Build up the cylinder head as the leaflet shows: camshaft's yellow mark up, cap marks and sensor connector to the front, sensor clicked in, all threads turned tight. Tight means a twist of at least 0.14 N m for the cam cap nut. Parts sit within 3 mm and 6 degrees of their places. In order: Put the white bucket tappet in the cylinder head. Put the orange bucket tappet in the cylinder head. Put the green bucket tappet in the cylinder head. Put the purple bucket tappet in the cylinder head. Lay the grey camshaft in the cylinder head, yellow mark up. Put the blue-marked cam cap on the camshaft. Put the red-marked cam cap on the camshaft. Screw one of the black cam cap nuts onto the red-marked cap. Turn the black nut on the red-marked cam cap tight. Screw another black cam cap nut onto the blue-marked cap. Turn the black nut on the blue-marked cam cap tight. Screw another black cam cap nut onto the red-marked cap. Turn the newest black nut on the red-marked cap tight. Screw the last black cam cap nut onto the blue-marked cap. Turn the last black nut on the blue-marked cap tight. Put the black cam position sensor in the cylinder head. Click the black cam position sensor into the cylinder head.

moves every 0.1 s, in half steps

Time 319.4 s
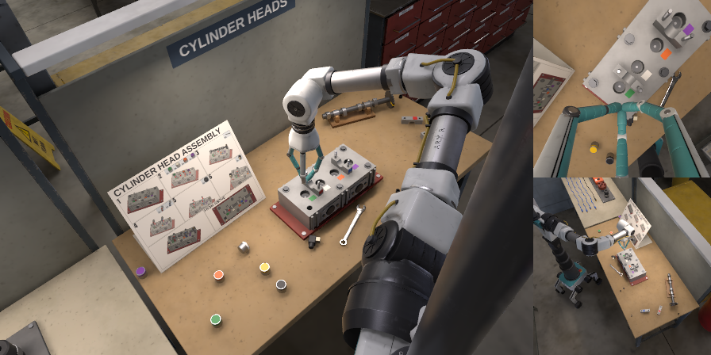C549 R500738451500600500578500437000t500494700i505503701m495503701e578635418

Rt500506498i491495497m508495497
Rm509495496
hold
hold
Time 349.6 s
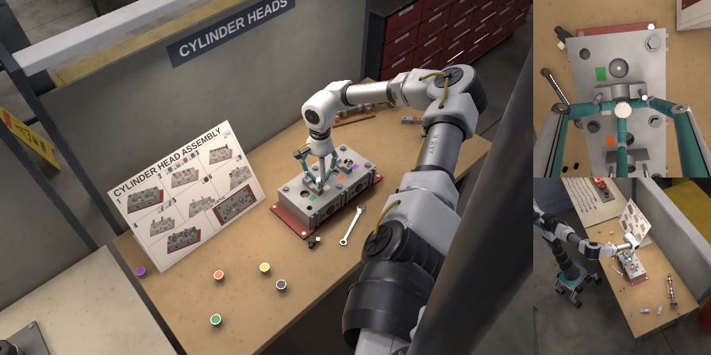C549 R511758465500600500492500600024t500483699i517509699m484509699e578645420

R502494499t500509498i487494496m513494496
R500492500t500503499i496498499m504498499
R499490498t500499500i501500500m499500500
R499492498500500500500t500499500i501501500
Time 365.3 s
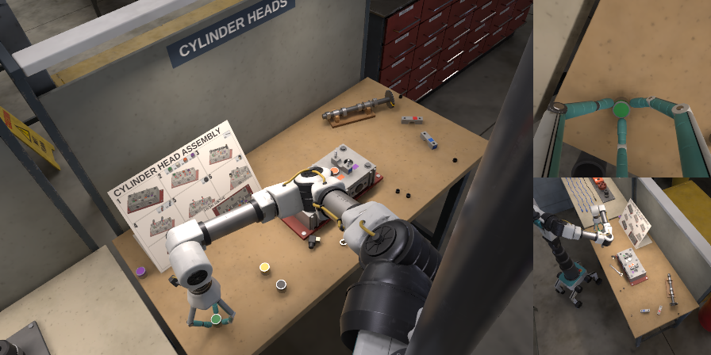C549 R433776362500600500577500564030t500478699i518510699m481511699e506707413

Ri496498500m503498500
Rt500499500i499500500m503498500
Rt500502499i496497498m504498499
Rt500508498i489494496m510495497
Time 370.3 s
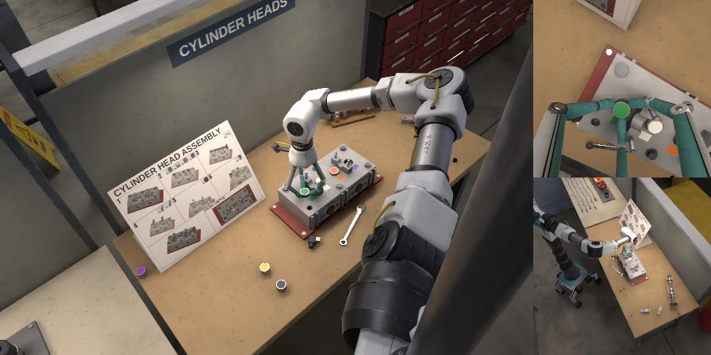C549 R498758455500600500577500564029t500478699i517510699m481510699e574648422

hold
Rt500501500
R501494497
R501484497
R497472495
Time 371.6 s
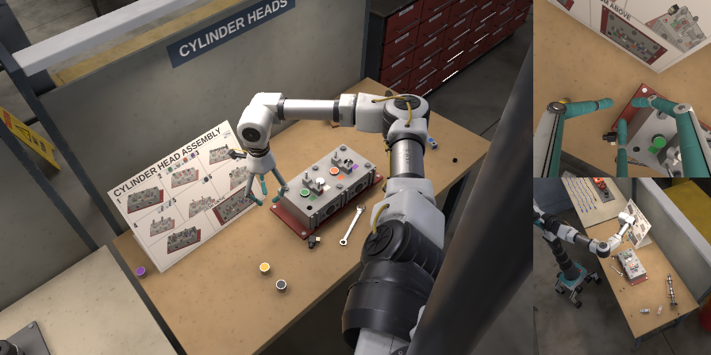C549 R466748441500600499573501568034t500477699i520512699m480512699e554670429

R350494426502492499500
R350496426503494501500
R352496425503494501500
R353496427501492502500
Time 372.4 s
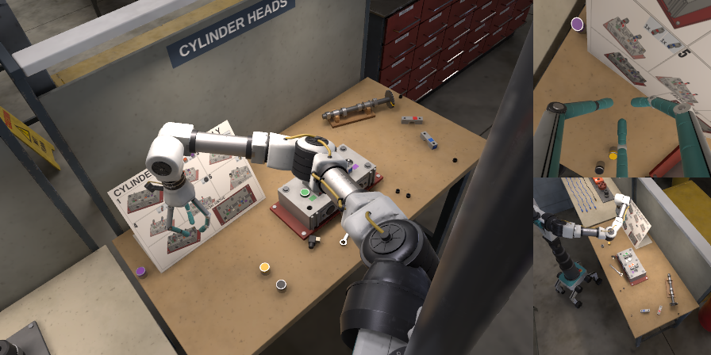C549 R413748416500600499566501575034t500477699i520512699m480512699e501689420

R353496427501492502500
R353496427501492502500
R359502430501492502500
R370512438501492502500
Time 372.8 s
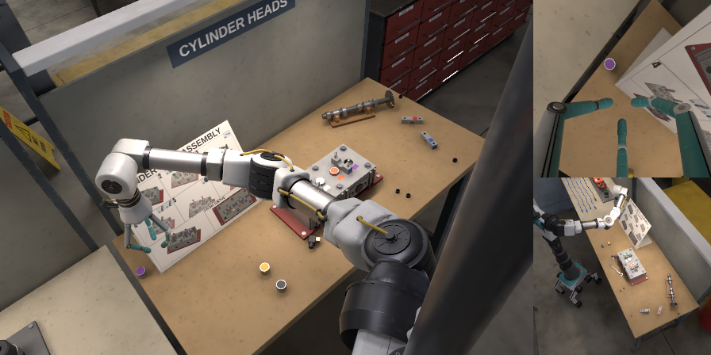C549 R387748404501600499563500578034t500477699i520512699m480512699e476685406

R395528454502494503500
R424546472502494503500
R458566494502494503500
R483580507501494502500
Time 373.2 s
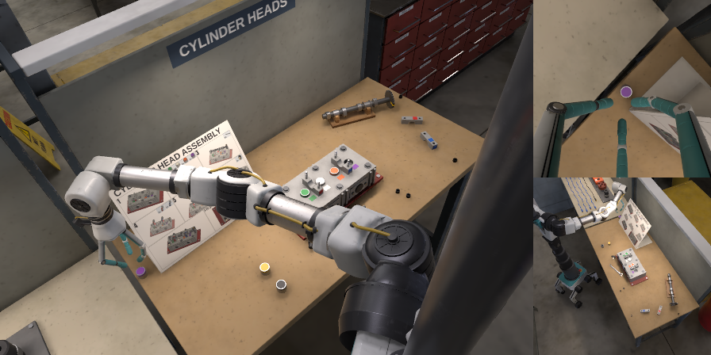C549 R371755398501600499560500580034t500477699i520512699m480512699e461682392

R501572513501494502500
R509552511
R508526507
hold
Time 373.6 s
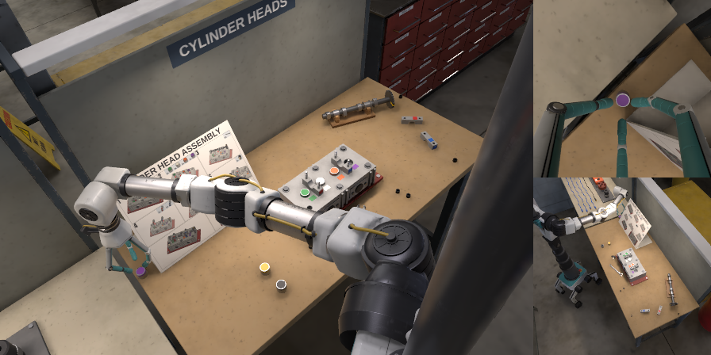C549 R372766400500600499557500582034t500477699i520512699m480512699e461686390

hold
hold
hold
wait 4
R502506499t500494500i505503500m495503500
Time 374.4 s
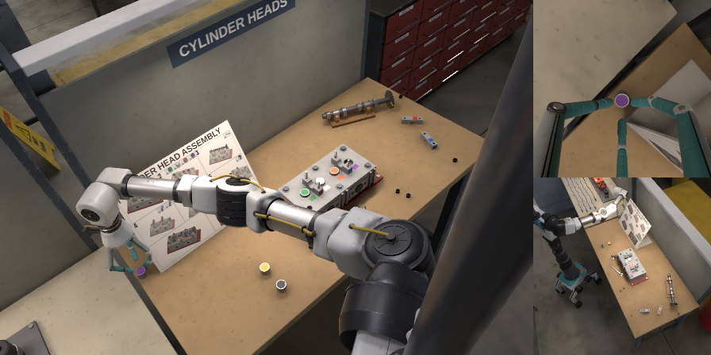C549 R372766401500600499558501582034t500476699i520512699m480512699e461686390

R502518499
R502530499
R502538499
R501536497
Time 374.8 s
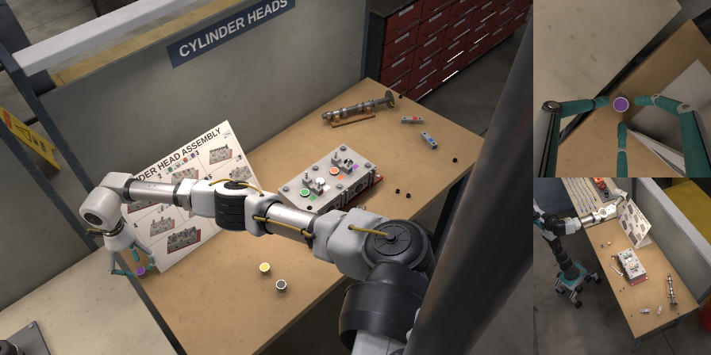C549 R372772401500600499558501582045t500471699i525515699m475514699e460687388

R501530497
R501518497503500501500
hold
hold
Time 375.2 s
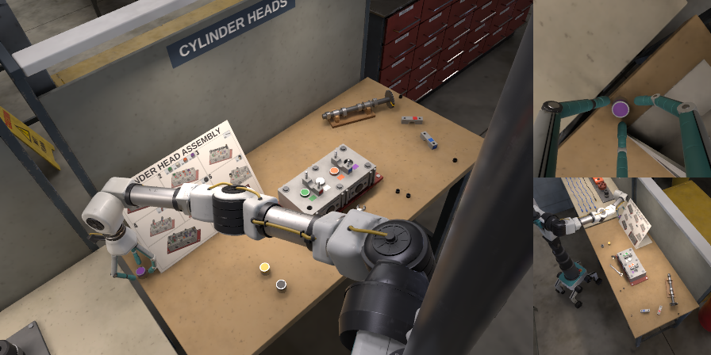C549 R371776401500600500558500582045t500471699i525515699m475514699e459689386

hold
Rt500502500i498499500m502499500
Rt500504500i496498500m504498500
Ri496498500m504498500
Rt500504500i496498500m504498500
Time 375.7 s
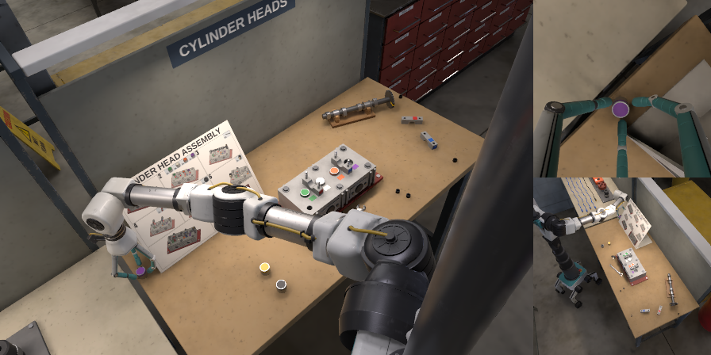C549 R371776401500600500558500582037t500475699i521513699m479512699e459689386

Rt500504500i496497500m504498500
Ri496497500m504498500
Rt500504500i496498500m504497500
Ri496498500m504497500
Rt500499500i496498500m499500500
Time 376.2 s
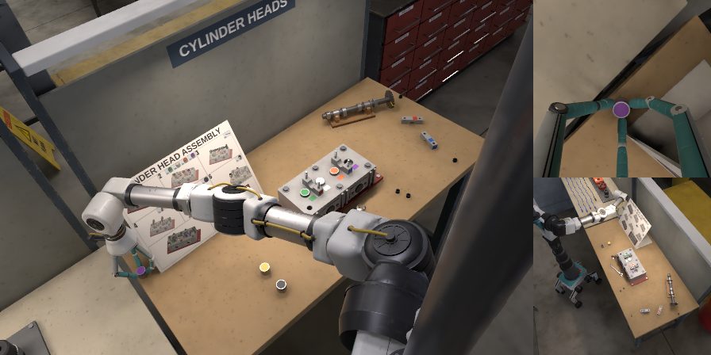C549 R371776401500600500558500582027t500479699i516510700m483510700e459689386

Rt500503499i496497498m505497498
Rt500509498i490494496m512493496
Rt500510497i489494495m514493495
R504494495i489494496m512493496
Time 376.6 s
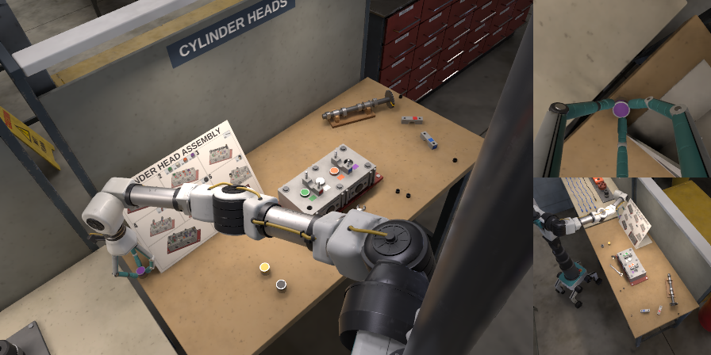C549 R371776401500600500558500582025t500480699i515509699m484510699e459689386

R504484495
R503466498
R503436498500498500500
R503406498500494500500
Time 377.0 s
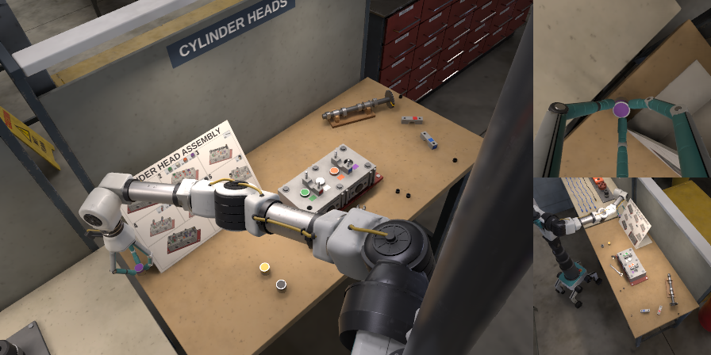C549 R371769401500600500557500582025t500480699i515509699m484510699e460688388

R502372496500490500500
R509352500500488500500t500509498i488493496m512492496
R531346510500486500500t500510497i486492495m514491495e523454544
R559358526499484498500t500512496i485491494m516490494
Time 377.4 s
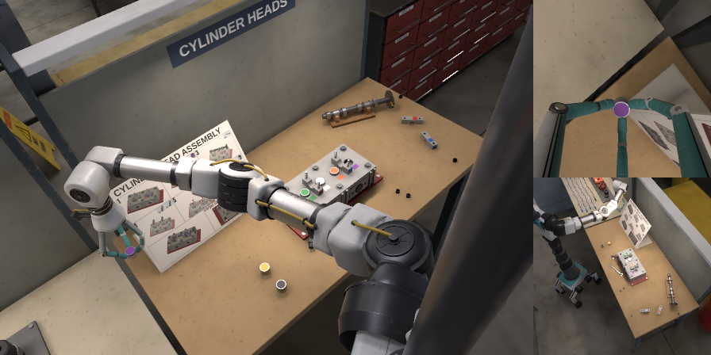C549 R374745402499600501551500586025t500480699i515509699m484510699e463679395

R595392545499482498500i484490494m516489494
R621430560499484498500
R641464570499484498500
R649484572499486498500
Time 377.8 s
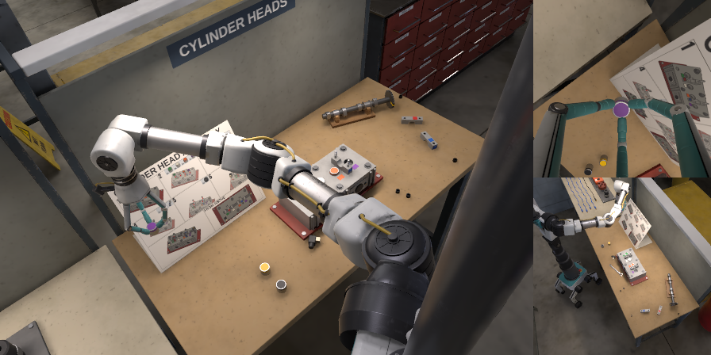C549 R394733413499600501542500591024t500480698i515509699m484509699e480679411

R650494574499486498500
R651498571499486498500
R649498572499486498500
R649498572499486498500
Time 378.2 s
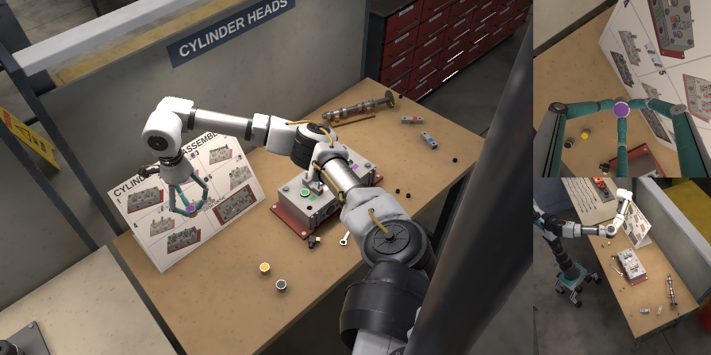C549 R420733427499600501534500594024t500480698i515509699m484509699e505680424

R649498572499486498500
R649498572499486498500
R649496572499486498500t500508498i490493496m511493496
R649496572499486498500
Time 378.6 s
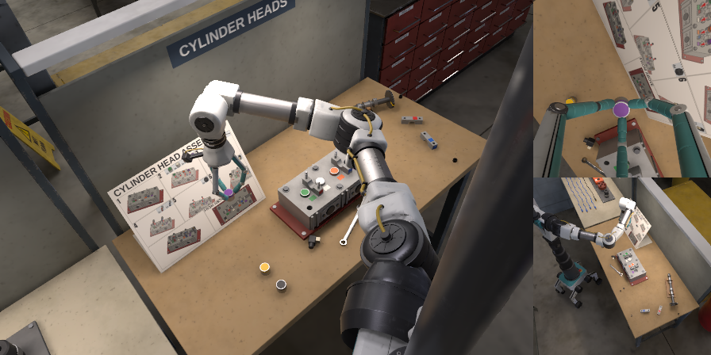C549 R446733440499600500526500597025t500480698i515509699m484509699e531676430

R646496571499486498500
R646496571499486498500
R646496571499486498500
R649496572500486500500
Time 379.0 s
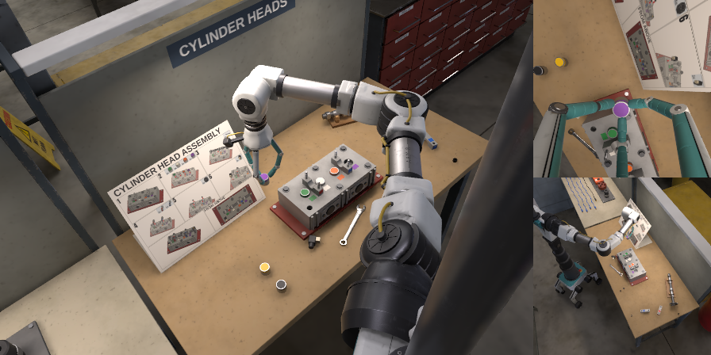C549 R472734453500600500517500599025t500480699i515509699m484509699e555666429

R649496572500486500500
R649494572500486500500
R647494573499488498500
R648496575500488500500
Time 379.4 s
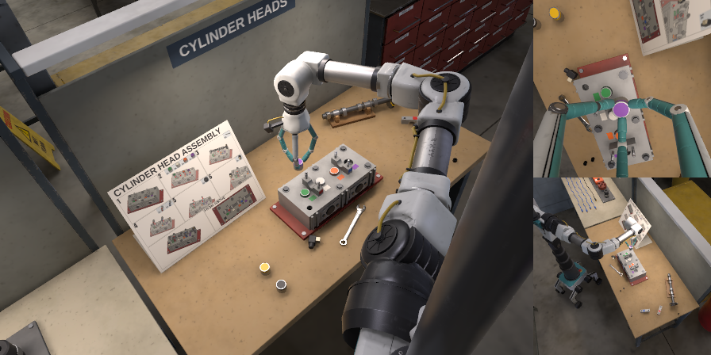C549 R498733466500600499509501600025t500480699i515509699m484509699e574651423

R648496575502486499500
R647498573502486499500
R644510572502484499500
R637528567500484500500
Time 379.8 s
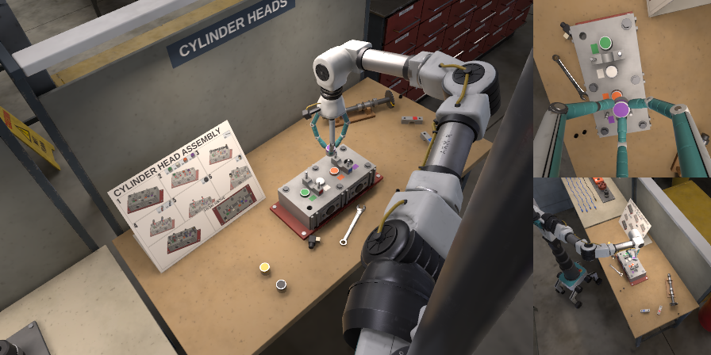C549 R523735480500600500500500600025t500480699i515509699m484509699e583641416

R611552554502484499500
R581568537502486499500
R543566519
R520550507502494499500t500509498i488493496m512491496
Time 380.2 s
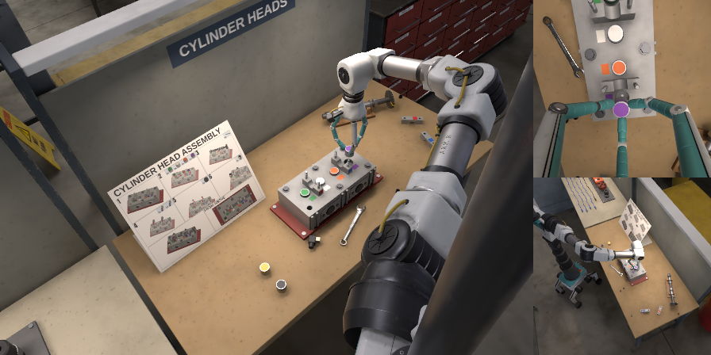C549 R536746487500600500493500600025t500480699i515509699m484509699e585642415

R504526500
R502510496i490494496m511492496
R500500496
hold
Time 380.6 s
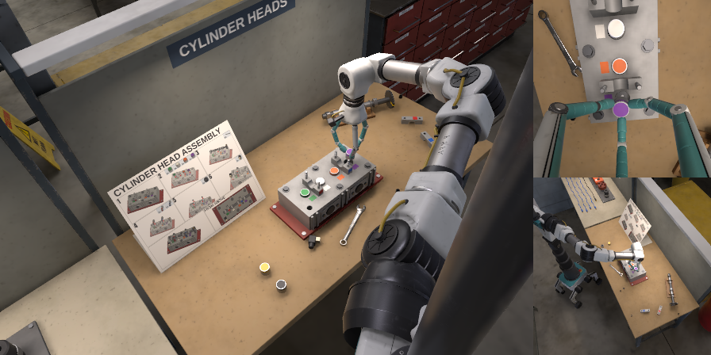C549 R537749487500600500491500600025t500479699i515508699m484509699e584643416

hold
hold
hold
R498496497
hold
hold
R498498497
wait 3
R498508497
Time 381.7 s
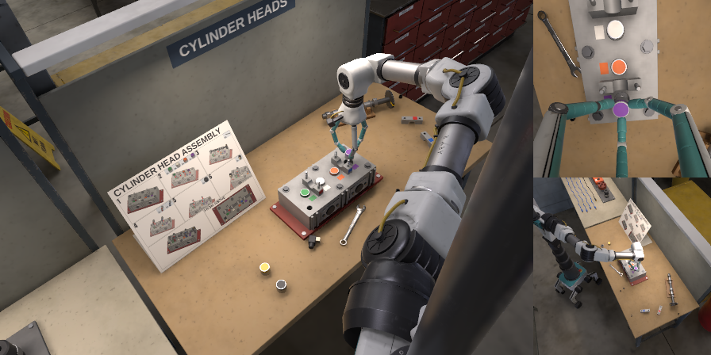C549 R536749487500600500492500600025t500479699i515508699m484509699e584643416

R496520498
R496532498i491493497m511493496
R499538498
R501536497
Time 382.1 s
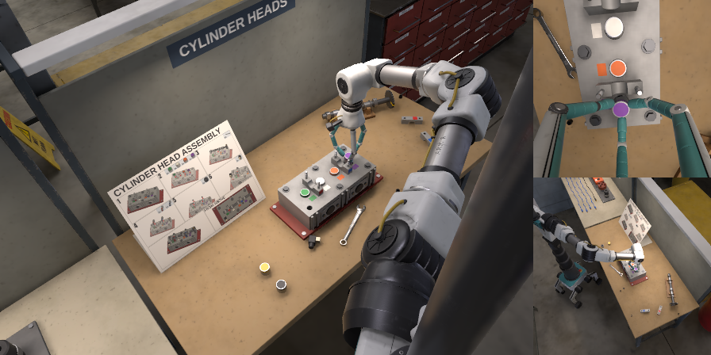C549 R536754487500600500492500600025t500479699i516508699m484509699e583645417

R501530497
R500518496
hold
hold
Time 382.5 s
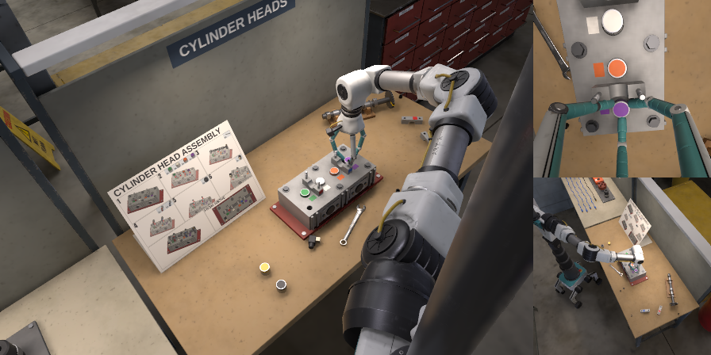C549 R536758487500600500492500600025t500479699i516508699m484509699e582647418

hold
R500494496t500507498i492495497m508494497e499516503
R500492496t500502499i497498499m503498499
Rt500499500i501500500m499500500
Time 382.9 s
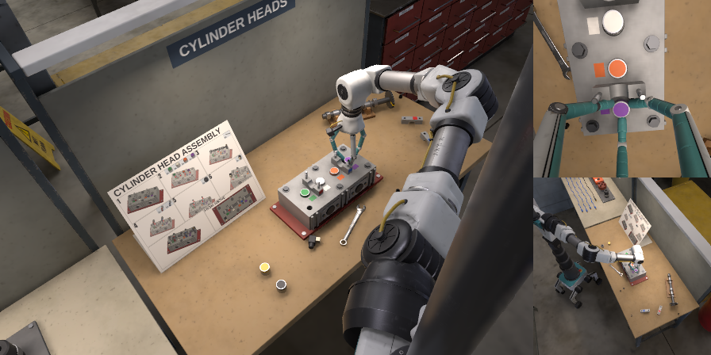C549 R536758487500600500491500600026t500479699i516509699m484510699e583647418

Rt500499500i501500500m499501500
Rt500498500i502501500m499501500
hold
Rm499500500
R499494498
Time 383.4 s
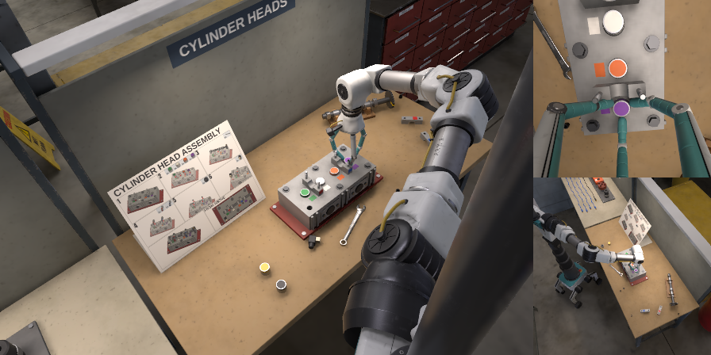C549 R536758487500600500491500600030t500478699i519510699m482511699e583647418

R499486498
R498474497t500498501
R500452496t500499500
R502432496t500501500i501501500m498501500
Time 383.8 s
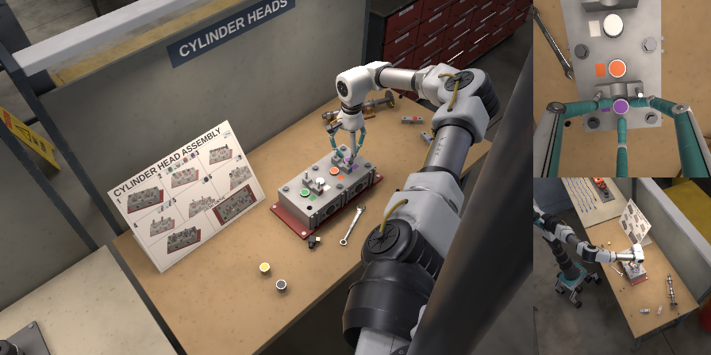C549 R536754487500600500491500600031t500476699i519510699m482510699e583646417

R502418496
R502416496i501501500
R500430496i501501500
R501450497
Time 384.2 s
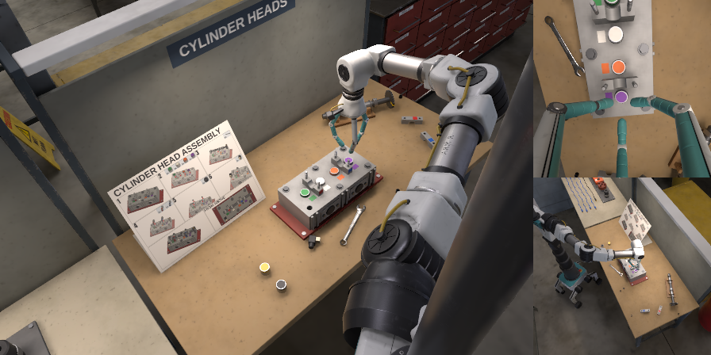C549 R536741487500600501492499600033t500477699i520511699m480511700e586642415

R501472497498500501500
hold
hold
hold
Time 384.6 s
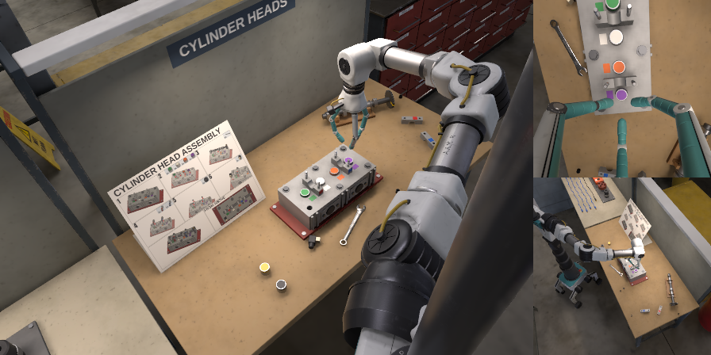C549 R536737487500600500492500600033t500477699i520511699m480511700e586641414

hold
B499499500
B497495500
B494490500
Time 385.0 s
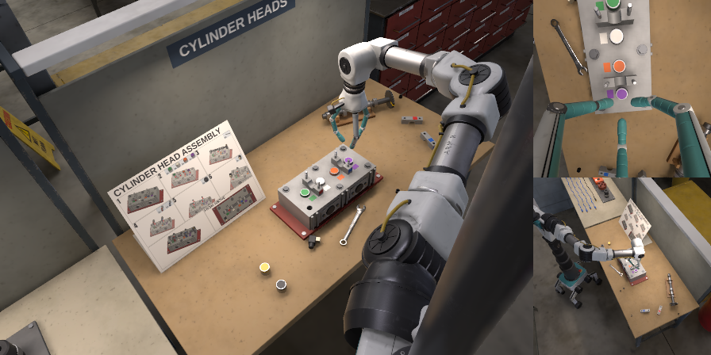C549 R537737487500600500492500600033t500477699i520511699m480511700e587641415

B491484500
B488479500
B485474500
B482469500
